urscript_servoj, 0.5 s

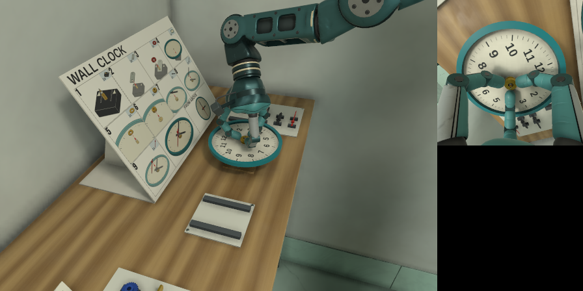R joints -43 51 25 28 -105 44, 397 367 911, 0 0 -100, 100 -1 0, 21, tips 0 -19 136, 16 9 137, -16 9 137. Torso joints 793. Base. Camera -207 576 1354, 79 -19 -58, -24 -97 -2
servoj([-0.7542, 0.8925, 0.4280, 0.4861, -1.8326, 0.7688])
rq_move(219)
set_thumb([0.000, -0.019, 0.136])
set_index([0.016, 0.009, 0.137])
set_middle([-0.016, 0.009, 0.137])
set_torso([0.793])
set_base([0.000, 0.000, 0.0000])

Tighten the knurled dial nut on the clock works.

servoj([-0.7382, 0.7892, 0.6424, 0.5860, -1.8251, 1.0065])
rq_move(254)
set_thumb([0.000, -0.013, 0.137])
set_index([0.013, 0.008, 0.137])
set_middle([-0.011, 0.006, 0.137])
